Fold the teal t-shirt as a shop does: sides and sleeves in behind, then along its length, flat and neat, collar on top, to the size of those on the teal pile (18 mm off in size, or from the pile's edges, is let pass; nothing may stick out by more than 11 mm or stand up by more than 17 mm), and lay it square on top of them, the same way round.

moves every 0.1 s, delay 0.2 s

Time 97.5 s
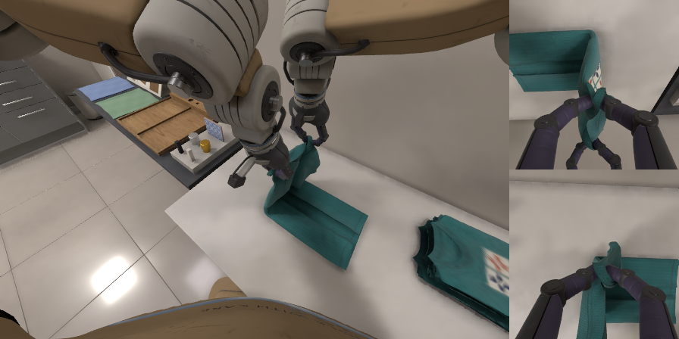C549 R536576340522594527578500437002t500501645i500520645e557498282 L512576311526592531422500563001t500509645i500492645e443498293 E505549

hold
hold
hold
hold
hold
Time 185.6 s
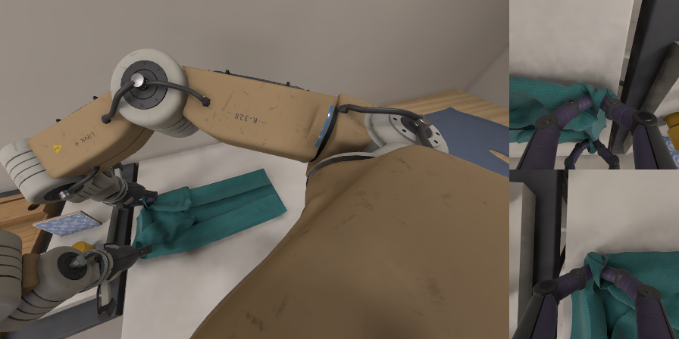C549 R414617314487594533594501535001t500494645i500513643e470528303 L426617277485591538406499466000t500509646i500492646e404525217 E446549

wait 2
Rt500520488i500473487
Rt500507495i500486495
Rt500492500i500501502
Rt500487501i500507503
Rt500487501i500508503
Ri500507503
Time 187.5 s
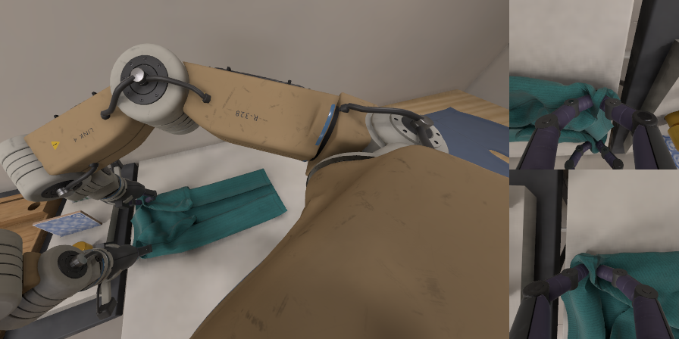C549 R414615314487594533594501535009t500485645i500511645e471526303 L426617277485591538406499466000t500509646i500492646e404525217 E446549

R517480502497500499500t500496501i500507501
R521482502497500499500
R525485502497500498500
R528488502496500498500e516482520
R531491502496500498500e518483521
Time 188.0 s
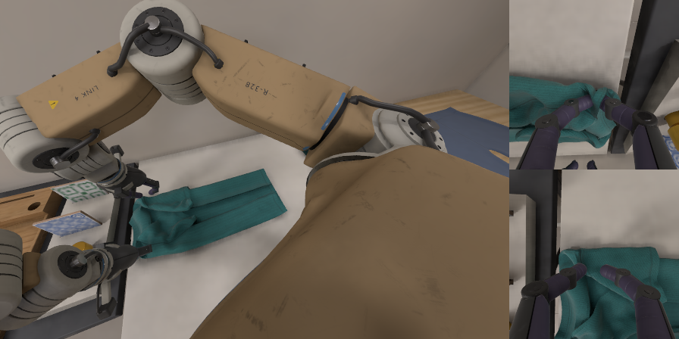C549 R421605315488595528594501535018t500482646i500517646e476517312 L426617277485591538406499466000t500509646i500492646e404525217 E446549

R534492502496500498500e519488523
R534494502495500497500
R534497502495500497500
R535498502495500498500
R535499502495500498500
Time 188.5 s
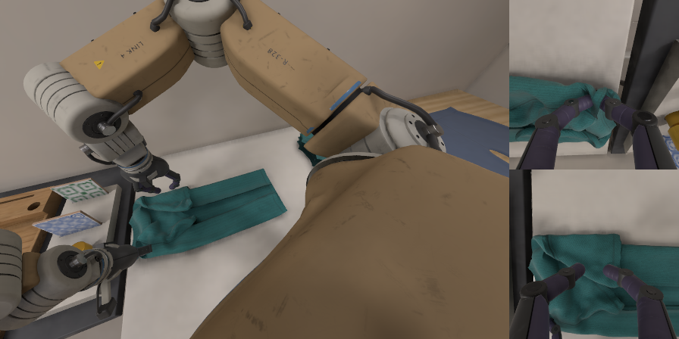C549 R437600316491597521594501535021t500481646i500519647e486509325 L425617277485591538406499466000t500509646i500492646e404525217 E446549

R535500502495501497500
R535502501494501497500
R535503501493500497500
R534504502493500496500
R534505502493500496500
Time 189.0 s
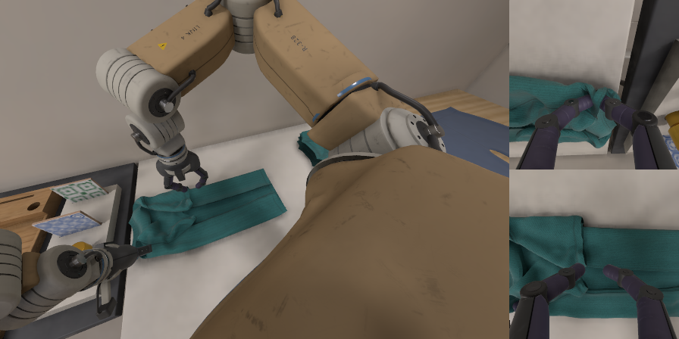C549 R456601317494599511594502534021t500481646i500519647e499508338 L425617277485591538406499466000t500509646i500492646e404525217 E446549

R533507502493500497500
R532508502493500497500e526508516
R530509502493500497500
R527510502494500497500
R524513502495500497500
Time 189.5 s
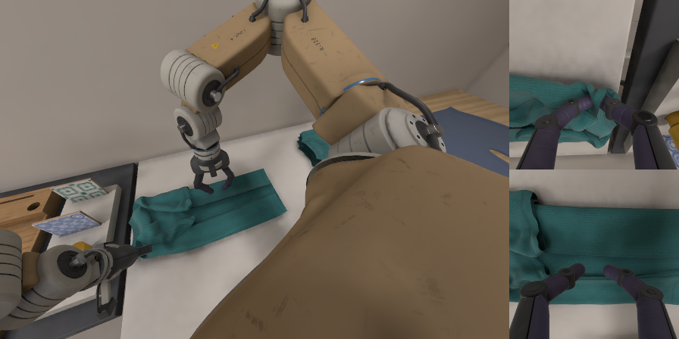C549 R474605318499600498594501535021t500481646i500519647e514513348 L425617277485591538406499466000t500509646i500492646e404525217 E446549

R521515502495500497500
R517516502495500498500
R513518502495500498500
R508517501496500498500
R504516500497500499500
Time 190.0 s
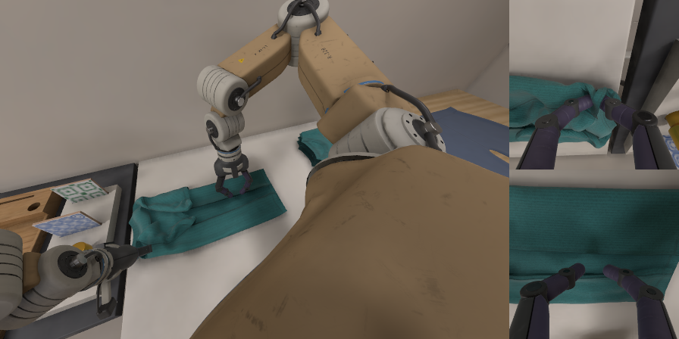C549 R487613320504599487594501534021t500481646i500519647e525520354 L425617277485591538406499466000t500509646i500492646e404525217 E446549

R503512500497500499500
R506504501
R510502502500500500500 L502499499
R513502503 L505499500
R515502504i500503501 L509499502
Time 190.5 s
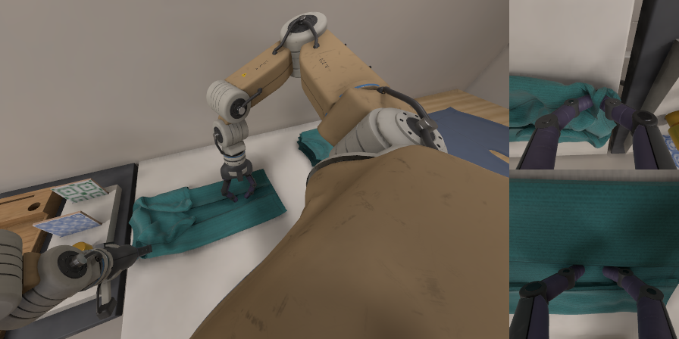C549 R489620321506598481594501534021t500480646i500518646e527526356 L425617277485591538406499466000t500509646i500492646e404525217 E446549

R516502505i500504502 L513499503
R517502505 L515498504
R518502505t500502500i500505502 L516498504
R519502505 L516499504
R519502505i500506502 L516499504
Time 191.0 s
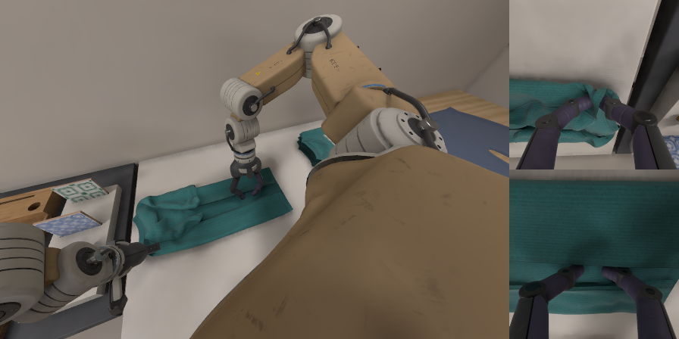C549 R496620323505598481594502535020t500479646i500516646e536526357 L430617279485591538406499466000t500509646i500492646e407525221 E446549

R518502505i500507502 L516499504
R517502505 L516499504
R517502504i500508503 L514498504
R516502504t500502500 L513498503
R514502503i500508503 L512499503
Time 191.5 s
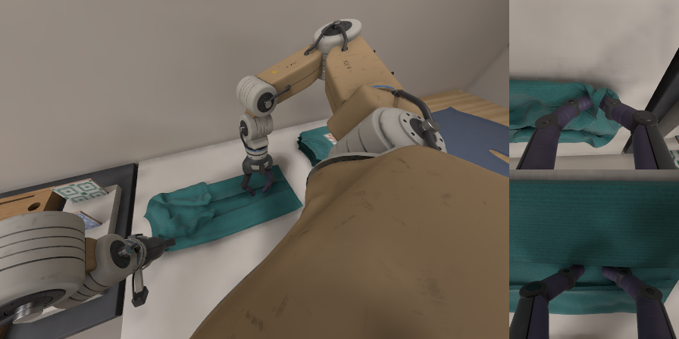C549 R504620327505598481594502535020t500480646i500517646e546528357 L439617281485591538406499465000t500509646i500492646e413526227 E446549

R512503502 L510499502
R508499502501500500500i500509503 L507499501
R505493501501500502500
R499486502501500504500
R493481503501500506500t500499500i500503501
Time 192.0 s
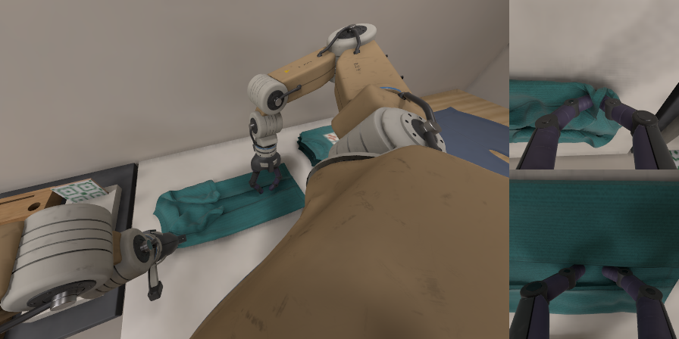C549 R510620329505598481594502534021t500481646i500518646e553529356 L444617283485591538406499466000t500509646i500492646e417527230 E446549

R489481505501501507500i500496499
R485482508501501507500i500494498
R482484509500501507500
R479487510500501508500
R477489511501501509500
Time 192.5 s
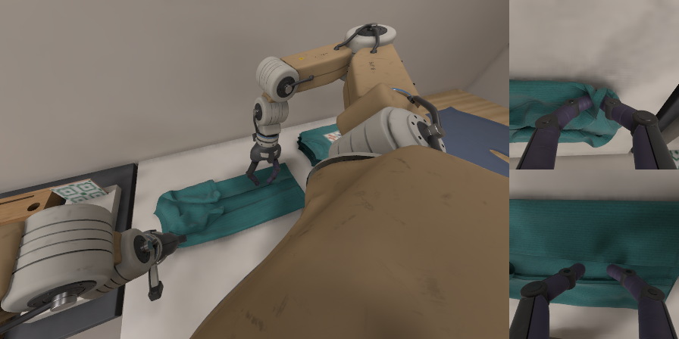C549 R506612332494598482593512534024t500481646i500522648e559529354 L444617283485591538406499466000t500509646i500492646e417527230 E446549

R476491511501500509500
R475493510501501509500
R475495509501501509500
R475496508501501509500
R475497507501501509500
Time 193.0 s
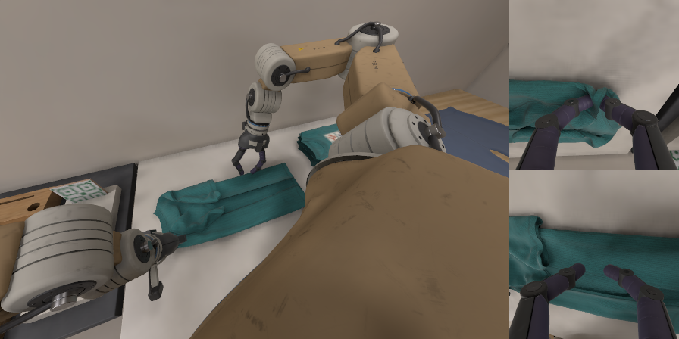C549 R493607338479596483591526533022t500481646i500520647e559528354 L444617283485591538406499466000t500509646i500492646e417527230 E446549

R477499504501501508500e496499502
R478500502501501508500e494499501
R481500501501501507500 Le502498501
R484501499500500506500
R489501498500500505500 L501498499
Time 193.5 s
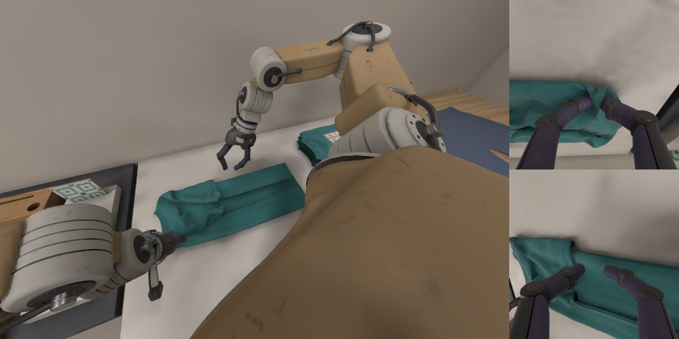C549 R479606342464592485587539532022t500481646i500520647e556528355 L444617283485591538406499466000t500509646i500492646e417526229 E446549

R495500498
R499498499
hold
hold
hold
hold
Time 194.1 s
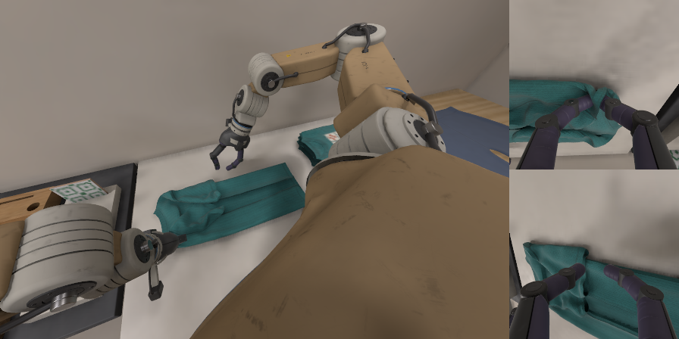C549 R474607342458590485584544531022t500481646i500520647e555529355 L445617283485591538406499466000t500509646i500492646e417526230 E446549

R500498497 L499499498
hold
L500499498
hold
R500499499
Rt500494500i500505500 Li500516492
R498498498500500498500t500490500i500509500 Lt500493496i500510495
R496497497500500497500 Lt500503499i500497499
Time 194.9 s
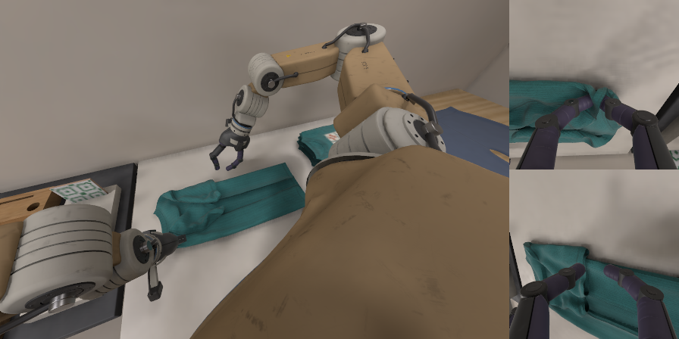C549 R474607342458590485584544531022t500481646i500520647e555529355 L444617283485591538406499466000t500509646i500492646e417526229 E446549

R495497497499500496500 Lt500510500i500489501
R495497497499499496500 Lt500511501i500487502
R494497497499499496500
R493497497498499495500 Li500495500
R493498497498499494500 L500494498t500501500
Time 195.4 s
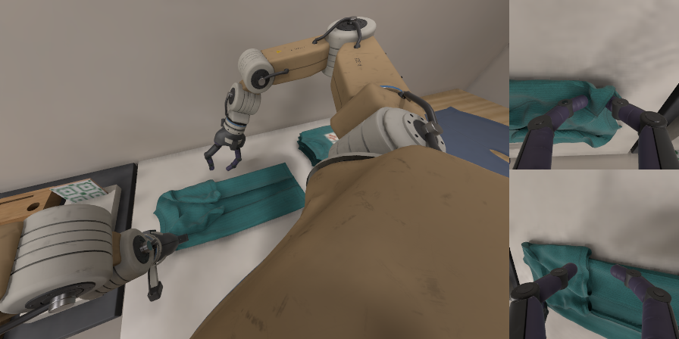C549 R471606341464592483586540532041t500471646i500528647e550526356 L444617283485591538406499465020t500519646i500483647e417526229 E446549

R493498497499499494500 L500489498
R492498497499499494500 L500487498
R492498496498499494500 L499485497
R491498496498499494500 L498483496
R492499497499500493500 L497483494
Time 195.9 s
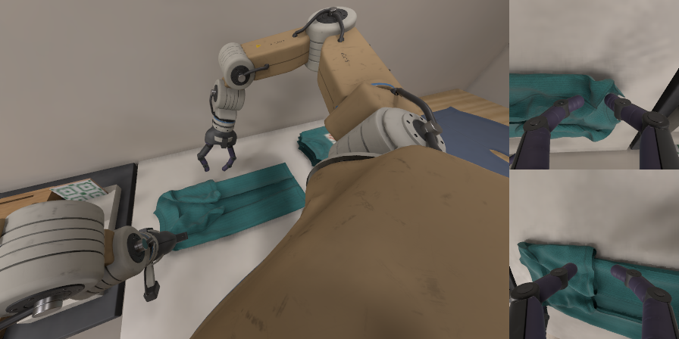C549 R467606340475595479590531532041t500471646i500529647e539523356 L444613283485591538406499466025t500521646i500480646e417523229 E446549

R491499497499499493500 L495483492
R491500496499499494500 L494483490
R492501496498499494500 L493484488
R492501496498499493500 L491486486
R493502496499499493500 L490489484
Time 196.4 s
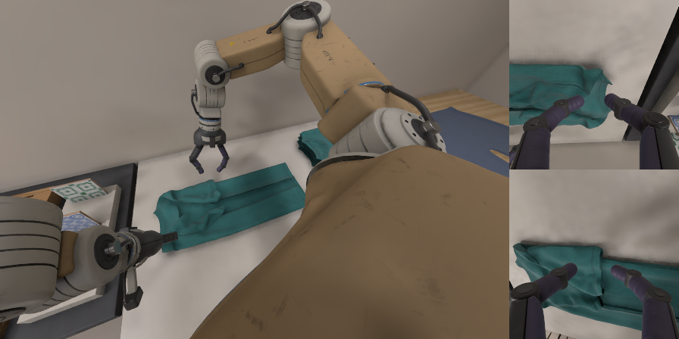C549 R463607339487596476592521532041t500471646i500529647e526521354 L442604279485591538406499466025t500521646i500480646e414517225 E446549

R493503497499499494500 L490492483
R495504497498499494500 L490494483e488493485
R496505497498500494500 L490495483500500500500
R497505497499500495500 L491497484
R498505498499499495500 L491498484
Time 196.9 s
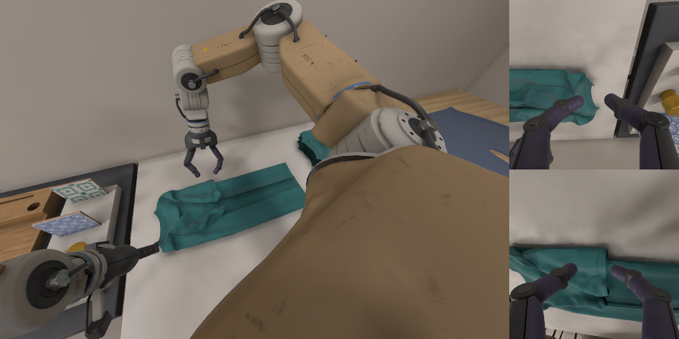C549 R460609338499596472594510533041t500471646i500529647e513521350 L436600271485591538406499466025t500521646i500480646e409513217 E446549

R498504499499499495500 L492499485
R499504499500499496500 L493500486
R499503498500499497500 L494500487
R500503498499500497500 L495500489
L498500493
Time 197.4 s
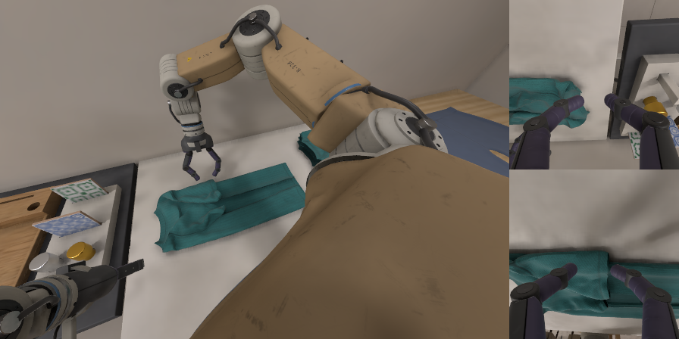C549 R459612337508595470594503535041t500471646i500529647e504523346 L432600264485591538406500466025t500521646i500480646e404512211 E446549

hold
hold
R501501499
R501504498
R501506498
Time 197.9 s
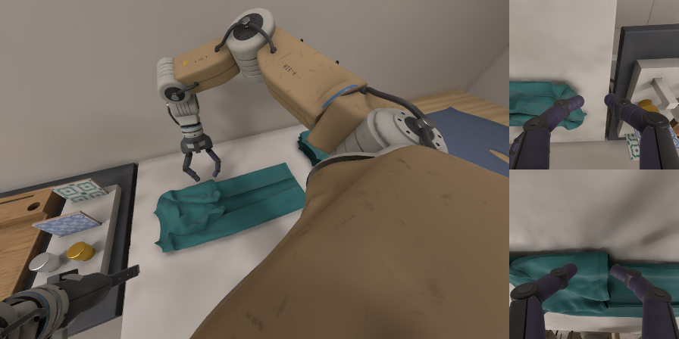C549 R458613337510595469594501534041t500471646i500529647e501524345 L431600262485591538406499466025t500521646i500480646e402512209 E446549

R501508499
R501508499
R501507498
R502507498
R502505499
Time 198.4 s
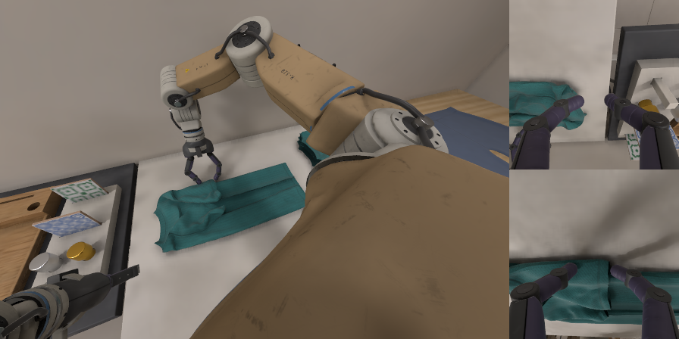C549 R459618337510595469594501535041t500471646i500529647e501526345 L431600262485591538406499466025t500521646i500480646e402512209 E446549

R501502499
hold
hold
R499500498t500505500i500495500
R498500498
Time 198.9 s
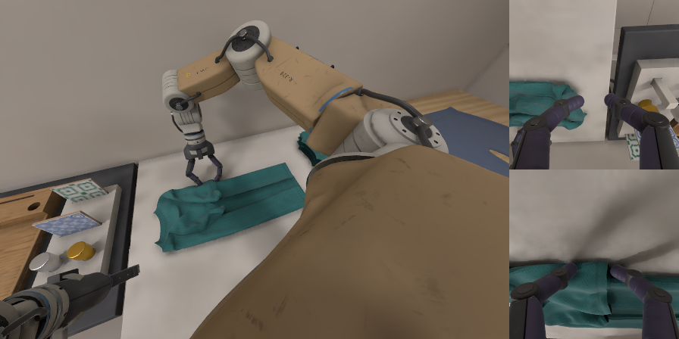C549 R459620337510595469594501534041t500471646i500528646e500528345 L431600262485591538406499466025t500521646i500480646e402512209 E446549

R498501498t500505500i500495500
R498500497t500505500i500495500
R497500497t500505500
R497500497t500505500i500495500
R498500498t500505500i500495500
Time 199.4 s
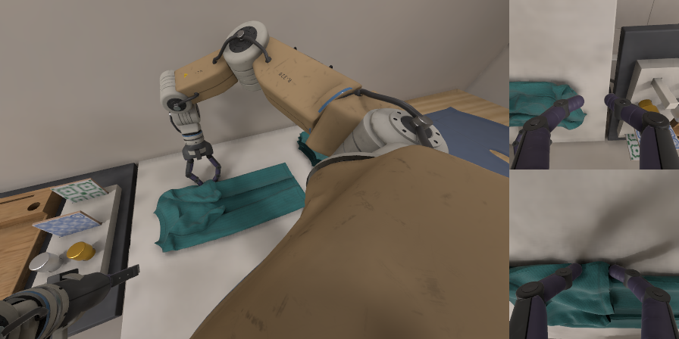C549 R458620337511595470594501534031t500478646i500526646e499528344 L431600262485591538406499466025t500521646i500480646e402512209 E446549

R498500498t500505500
R498500497t500505500i500495500
R498500497t500505500
R498500497t500505500i500496500
R498500498t500505500i500501500
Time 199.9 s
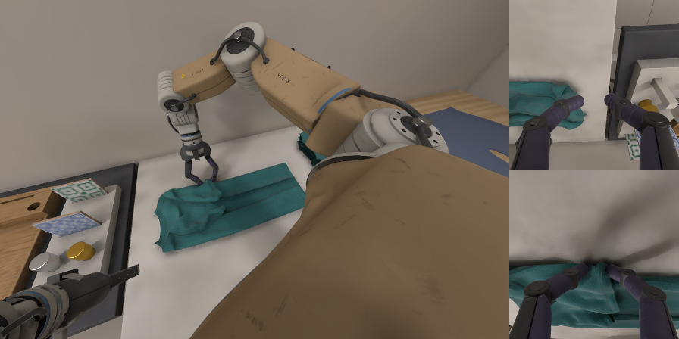C549 R456620336510595470594501534019t500485646i500521646e498528344 L431600262485591538406499466025t500521646i500480646e402512209 E446549

R498500498t500505500i500501500
Rt500504500
R500500498t500504500
Rt500505500
hold
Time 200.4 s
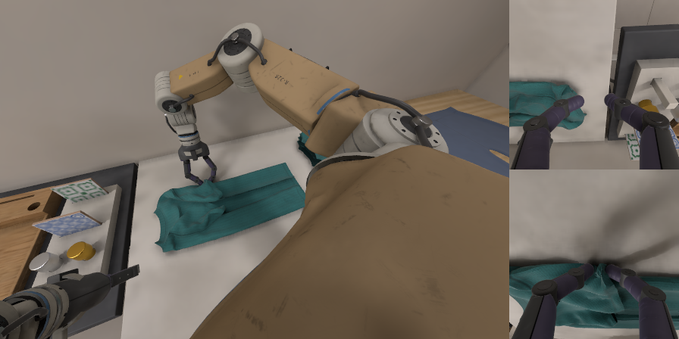C549 R455620336510595469594501534012t500492646i500521646e497528343 L431600262485591538406499466025t500521646i500480646e402512209 E446549

Rt500505500i500501500
Rt500504498i500493498
Rt500513493i500478492
Rt500520487i500466484
Rt500519487i500469484
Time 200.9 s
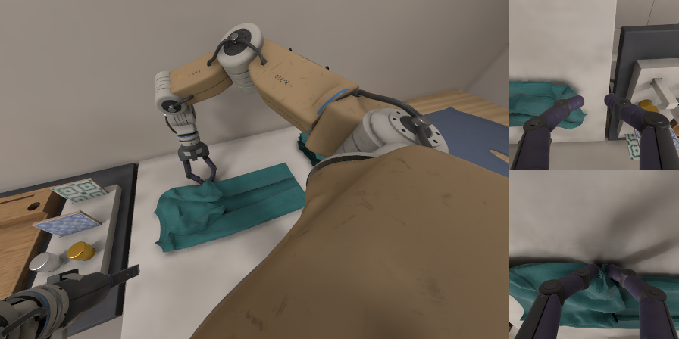C549 R455620336510595470594501534004t500499645i500520646e497528343 L431600262485591538406500466025t500521646i500480646e402512209 E446549

Rt500514492i500477490
Rt500508496i500485495
hold
R501497498
R501493498502502500500
R501489497503503501500t500509495
R500486496504504501500
R501485494504505500500
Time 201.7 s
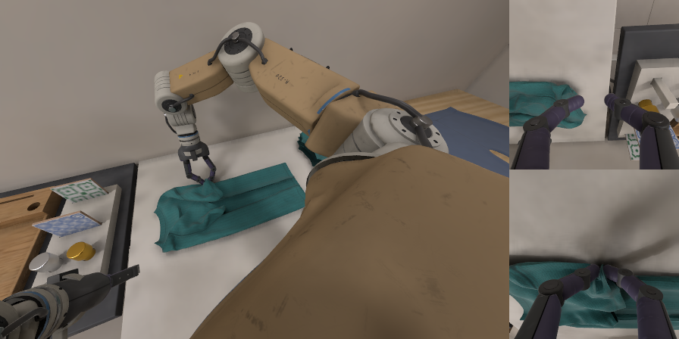C549 R455619336510595470594501533001t500499644i500517645e497528343 L431600262485591538406499466025t500521646i500480646e402512209 E446549

R500483493504505500500
R500483491504505501500
R500483490504506501500
R500483489504506501500
R499483487505506500500
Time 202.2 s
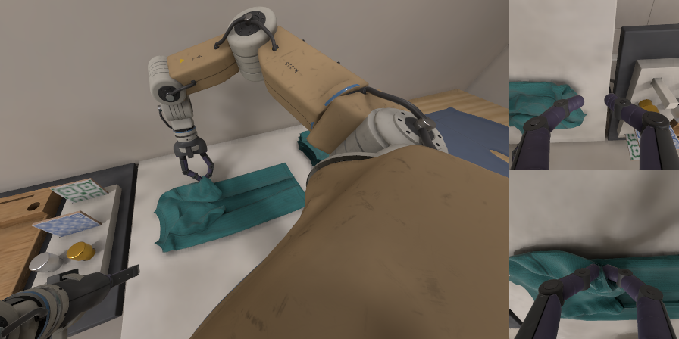C549 R455612333506597477597500525001t500499644i500517645e502522345 L431600262485591538406500466025t500521646i500480646e402512209 E446549

R499484486505507500500
R499485485505507501500
R500487485505506501500
R499489484504505500500e495489493
R498491484504505500500e493488491
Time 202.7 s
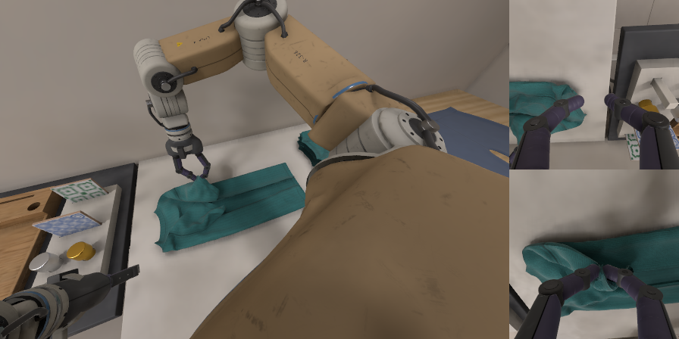C549 R454604327502599485599500513001t500499644i500517645e504517345 L431600262485591538406500466025t500521646i500480646e402512209 E446549

R499492485504505500500e493489491
R499494486503504501500e494493493
R499496487503504501500
R500497491502503500500
R500497495
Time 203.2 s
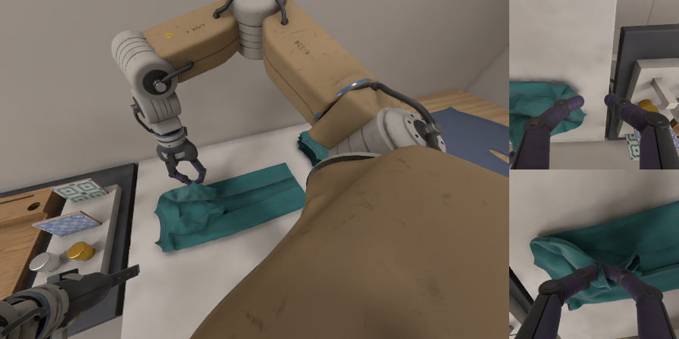C549 R453600320500600493600501503001t500499644i500517645e502512341 L431600262485591538406499466025t500521646i500480646e402512209 E446549

hold
hold
hold
R500500496502502500500
R500501492503504500500
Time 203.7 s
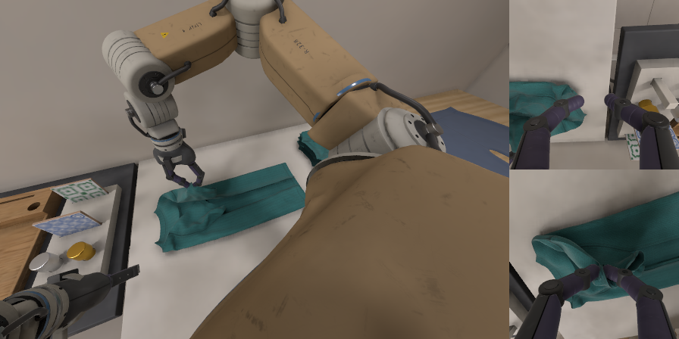C549 R453599318499600495600501501001t500500644i500517645e500511340 L431600262485591538406500466025t500521646i500480646e402512209 E446549

R500501489504505501500
R499501489505506501500
R499502488505507500500e487496487
R499504486505508500500e486492483
R500505486506508501500
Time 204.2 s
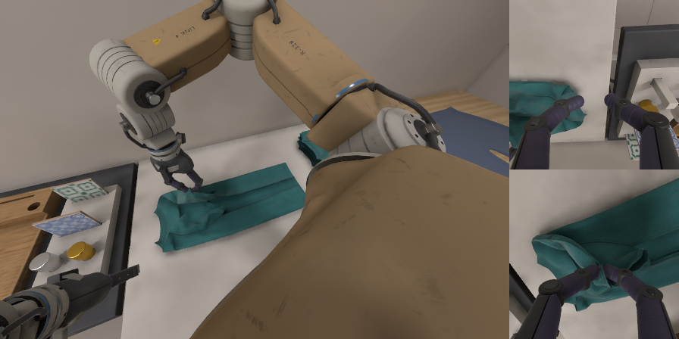C549 R452600314499600502600502492001t500500644i500517645e497511338 L431600262485591538406499466025t500521646i500480646e402512209 E446549

R500505486506508501500
R500505486506508500500
R500506486507508500500e482499478
R500507486507508501500e482496474
R500507486506508501500
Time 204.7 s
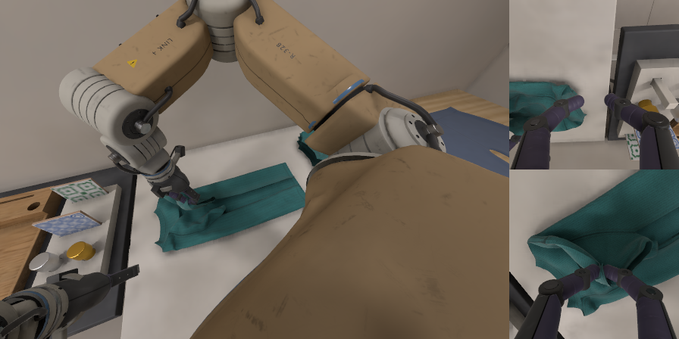C549 R451603307499599513597504477001t500500644i500517645e489509329 L431600262485591538406499466025t500521646i500480646e402512209 E446549

R500506488506508500500
R500507489506508500500
R500507489505507501500
R501506490505506501500e489503480
R501505491504506500500e491499479
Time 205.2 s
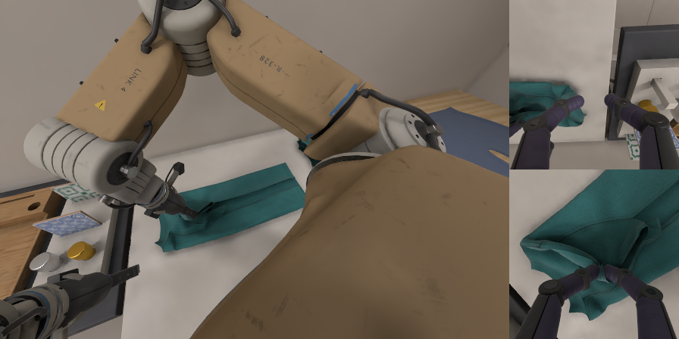C549 R451608301501597525593508463001t500500644i500517645e481510317 L431600262485591538406500466025t500521646i500480646e402512209 E446549

R501504493503505500500e493500483
hold
hold
R501499500
hold
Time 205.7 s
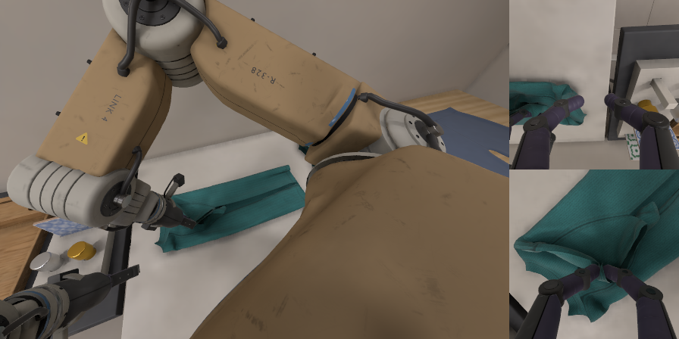C549 R451611298503595530590511457001t500500644i500517645e477511308 L431600262486591538406500466025t500521646i500480646e402512209 E446549

hold
hold
R501499500501500500500
hold
R502499500
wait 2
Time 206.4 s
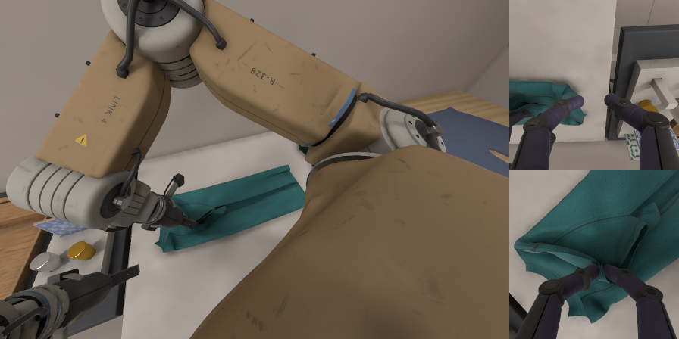C549 R451611298503595531590511457001t500500644i500517645e476511308 L431600262486591538406500466025t500521646i500480646e402512209 E446549

hold
R500500501
R500502503
R500504503
R500503503
R500501501
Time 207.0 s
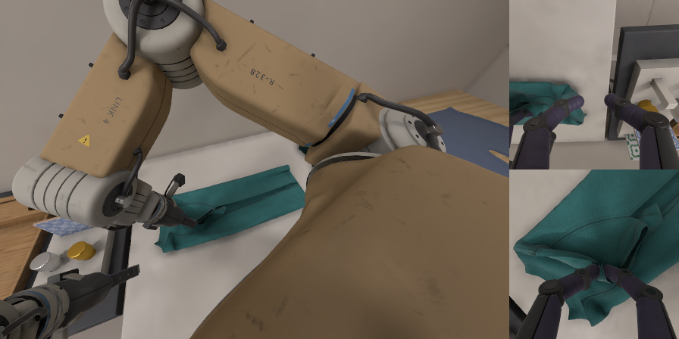C549 R451612299503595531590511457001t500500644i500517645e476511308 L431600262486591538406500466025t500521646i500480646e402512209 E446549

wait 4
Rt500506496i500487495
Rt500495500i500494498
Rt500482502i500503501
R501499500t500478502i500507502
Rt500481501i500509502
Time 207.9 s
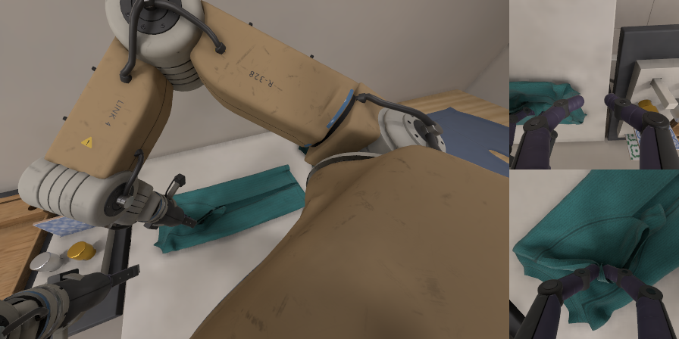C549 R451613299503595531590511457001t500498644i500516645e476512309 L431600262486591538406500466025t500521646i500480646e402512209 E446549

Rt500491500
Rt500498500i500502500
hold
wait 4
R501497500
R501493500
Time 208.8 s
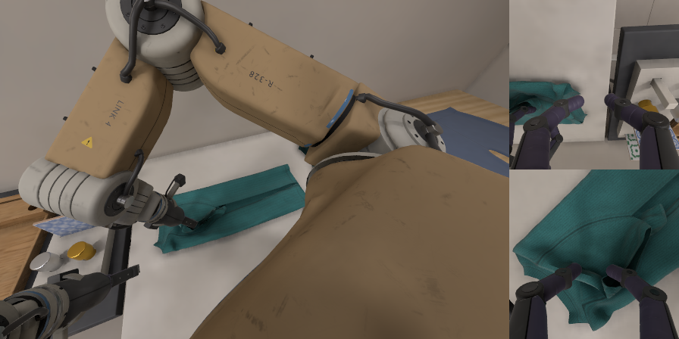C549 R450613299503595531590511457030t500476646i500523647e476512309 L431600262486591538406500466025t500521646i500480646e402512209 E446549

R502491500
R503490500
R503489502
R504488503
R505488504
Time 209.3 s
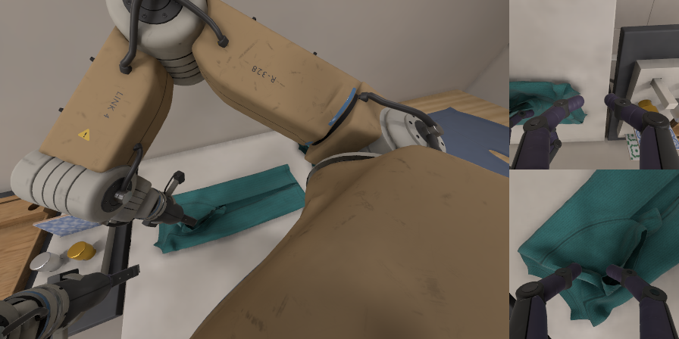C549 R451610300503595531590511457030t500476646i500523647e477510309 L431600262486591538406500466025t500521646i500480646e402512209 E446549

R507489505
R508489507
R509490509
R509492509
R510492510
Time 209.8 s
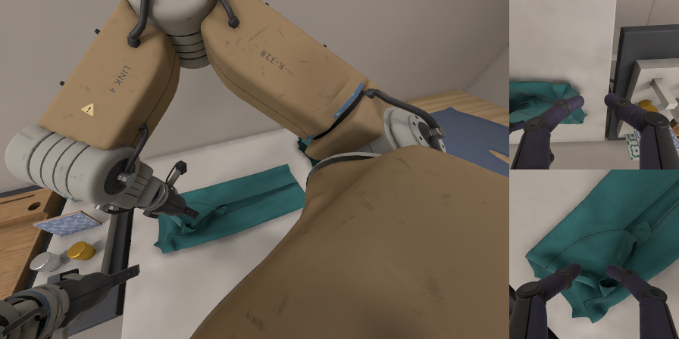C549 R453604302503595531590511457030t500476646i500523647e481506313 L431600262486591538406500466025t500521646i500480646e402512209 E446549

R511493511
R511495511
R512496511
R512497512
R512498513499497500500
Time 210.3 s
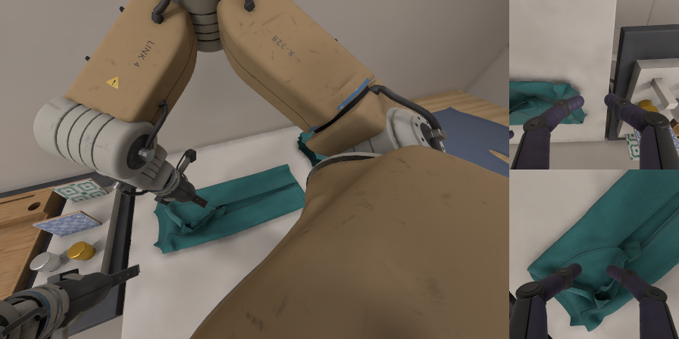C549 R458601308503595531590511457030t500476646i500523647e486503318 L431600262486591538406500466025t500521646i500480646e402512209 E446549

R512498513497490499500
R512499513495485498500e520496520
R511499513495483498500
R511499512495484498500
R511500512495484498500
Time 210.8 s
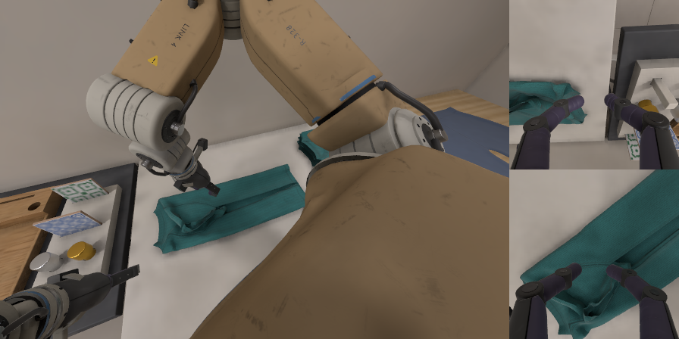C549 R464600315500596526595508469030t500476646i500523647e494501328 L431600262486591538406500466025t500521646i500480646e402512209 E446549

R511501513496485498500
R510501512496485498500
R509501511496486498500
R509501510496486498500
R508501509496487499500
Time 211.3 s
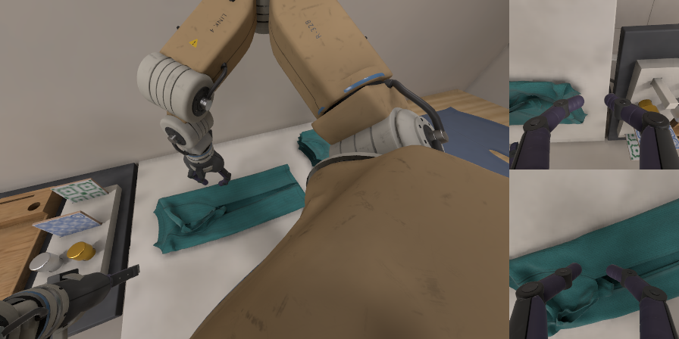C549 R470601322497598517600503498030t500476646i500523647e506502338 L431600262486591538406500466025t500521646i500480646e402512209 E446549

R508501509496488499500
R508501509497488499500
R507501509497489499500e513511510
R506501507498490499500e511512510
R505501506498492499500
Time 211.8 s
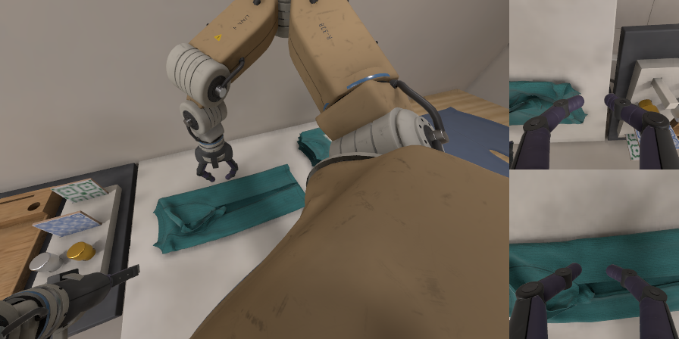C549 R474603328497600509598501522030t500476646i500523647e516505345 L431600262485591538406500466025t500521646i500480646e402512209 E446549

R503500504498494499500
R502500501
hold
hold
hold
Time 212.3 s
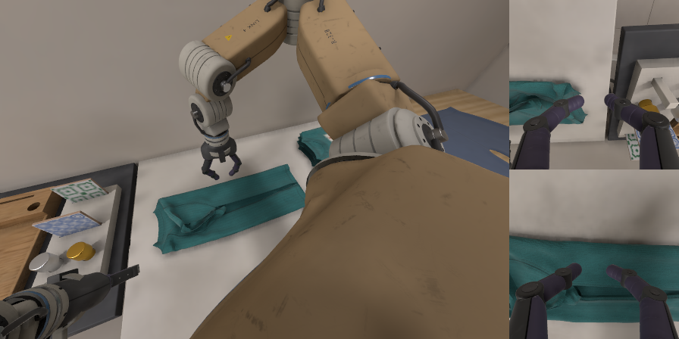C549 R476604331497600504594501535030t500476646i500523647e520508349 L430600262485591538406499466025t500521646i500480646e402512209 E446549

hold
hold
R500498498
hold
R500498498
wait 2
R500500498t500488500i500512500
R501502498t500476500i500524500
R501504499t500467500i500534500
R502505499t500474500i500531500
